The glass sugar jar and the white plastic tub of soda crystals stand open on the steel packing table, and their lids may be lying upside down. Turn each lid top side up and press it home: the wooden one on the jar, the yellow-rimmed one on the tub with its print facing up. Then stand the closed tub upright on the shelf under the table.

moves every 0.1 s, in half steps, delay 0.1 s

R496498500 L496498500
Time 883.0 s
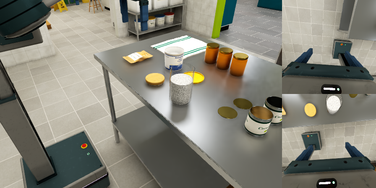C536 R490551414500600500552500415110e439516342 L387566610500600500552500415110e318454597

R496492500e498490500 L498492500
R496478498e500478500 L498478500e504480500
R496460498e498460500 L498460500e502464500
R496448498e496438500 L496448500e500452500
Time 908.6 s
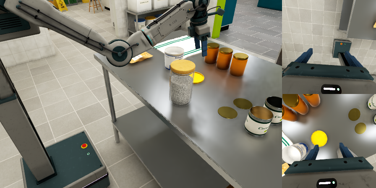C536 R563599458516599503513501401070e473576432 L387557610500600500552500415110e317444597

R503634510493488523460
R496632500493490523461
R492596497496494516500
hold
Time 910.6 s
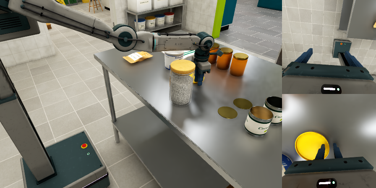C536 R564641460500600500520500402027e476569441 L387556610500600500552500415110e317444597

hold
R496498500500500500494
hold
R496498498500500500495
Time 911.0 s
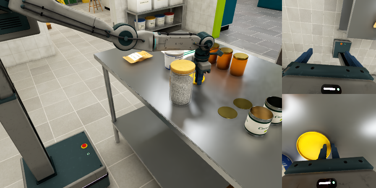C536 R564641460500600500520500402015e477568441 L387557610500600500552500415110e317444597

hold
R496498498500500500497
hold
R496498500500500500497
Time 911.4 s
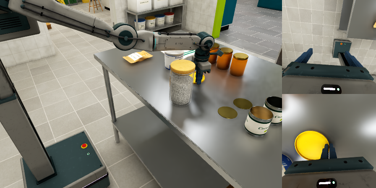C536 R564641460500600500520500402004e477568441 L387557610500600500552500415110e317444597

hold
hold
R496498500500500500504
hold
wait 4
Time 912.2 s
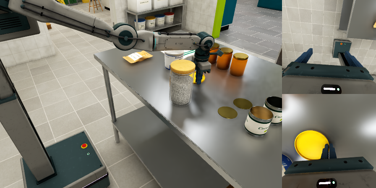C536 R564641460500600500520500402003e477568442 L387556610500600500552500415110e317444597

hold
R496458498
R496418498
R498384498
R494374499
R487374511
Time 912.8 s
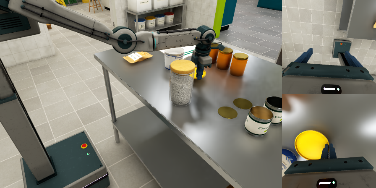C536 R564629460500600500520500402003e475571439 L387557610500600500552500415110e317444597

R479382528
R465408554
R452436579
R442466596
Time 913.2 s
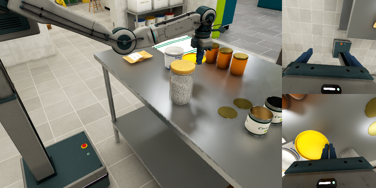C536 R561611466500600500520500402003e474573441 L387556610500600500552500415110e317444597

R442482598
R455492573
hold
hold
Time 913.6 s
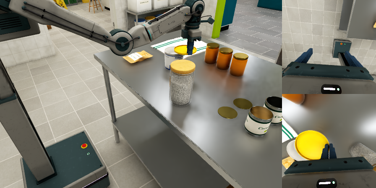C536 R552608480500600500520500402003e471577448 L387557610500600500552500415110e317444597

hold
hold
R498498498
R493498507500488500490
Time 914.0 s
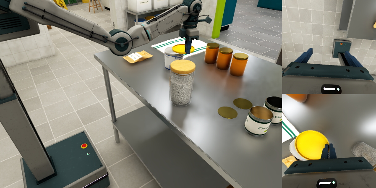C536 R552608481500600500520500402003e471577448 L387556610500600500552500415110e317444597

R484500520500468500500
R474502531500450500500
R469504539500440500500
R469506539500438500500
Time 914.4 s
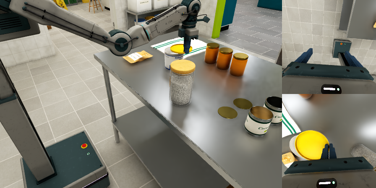C536 R550609484500600500537500407003e469578451 L387557610500600500552500415110e317444597

R472508535500440500500
R477514527500454500500
R484522516500472500500
R491522507500488500519
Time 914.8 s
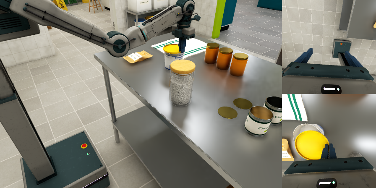C536 R545611490500600500564500423003e466581454 L387557610500600500552500415110e317444597

R496516502
hold
hold
hold
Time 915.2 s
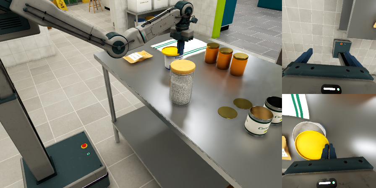C536 R545613491500600500566500425013e465582454 L387557610500600500552500415110e317444597

hold
hold
hold
R496488498504504496522
R492470497511510493500
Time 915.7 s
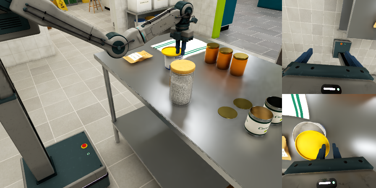C536 R545613491500600500566500425033e465582454 L387557610500600500552500415110e317444597

R483462494523520489500
R465466490538534484500
R451478486548542484500
R439484485554546482500
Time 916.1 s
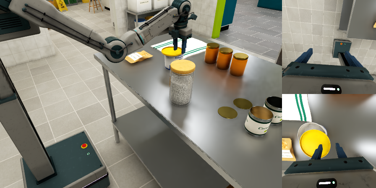C536 R542609490507599513556507418044e461590444 L387557610500600500552500415110e317444597

R437486485558548483500
R435486484560548483500
R437486485560548483500
R440488483560548483500
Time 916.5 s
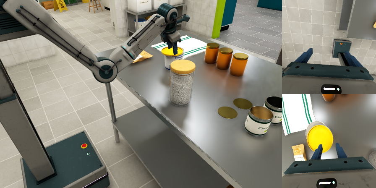C536 R532607488525589539535529411044e449603423 L387556610500600500552500415110e317444597

R447492486562544485500
R459498491565540492500
R474504497569532496500
R486512500572526501500
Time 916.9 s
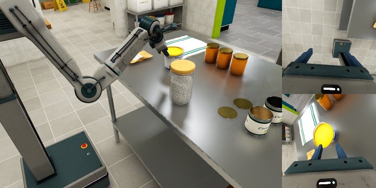C536 R524606486543569558516557420044e435608403 L387556610500600500552500415110e317444597

R494516501574522503500
R498518502576520503500
R498518500576520503500
R498518498576520503500
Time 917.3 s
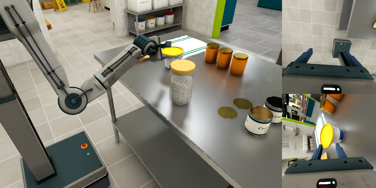C536 R523609487550542576507585448044e424610392 L387557610500600500552500415110e318444597

R500518496572520503500
R501516494566520504500
R503514494558518503500
R503512494542514503500
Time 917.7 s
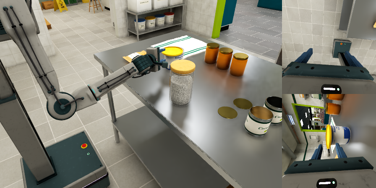C536 R523612487558511581501599485044e415614393 L387556610500600500552500415110e318444597

R502506496526510501500
hold
hold
hold
